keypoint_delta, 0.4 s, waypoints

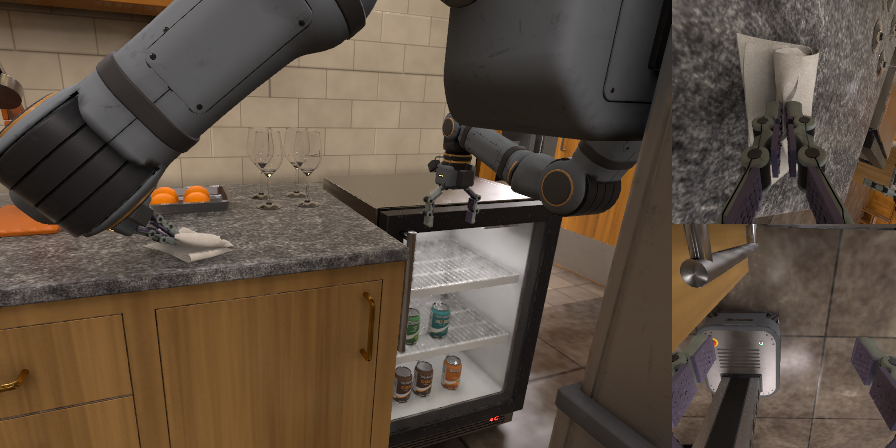R 283 284 935, 0 100 0, 94 0 34, 106. L -314 262 737, 27 62 73, 32 -78 54, 3. Camera 1159, 1 30 95, 100 -3 0

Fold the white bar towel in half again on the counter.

R500500500500500500500500500 L498500497497506496500499500
